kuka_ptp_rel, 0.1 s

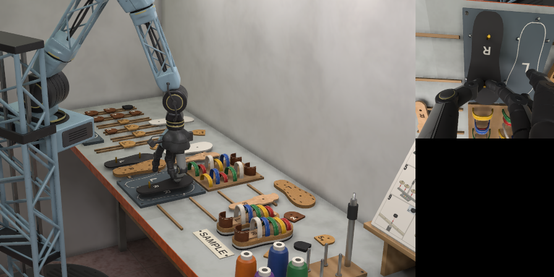R joints 71 28 8 133 -11 20 -120, 255 -414 64, -1 1 -100, 41 91 0, 0, tips 0 -13 175, 30 95 176, 0 10 177, -30 95 176. Torso joints 480. Base. Camera -1354 -1748 1020, 75 56 -36, 60 -80 1

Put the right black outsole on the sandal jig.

PTP_REL {A1 -0.60, A2 0.24, A3 -0.46, A4 -0.26, A5 -0.17, A6 0.17, A7 0.09}
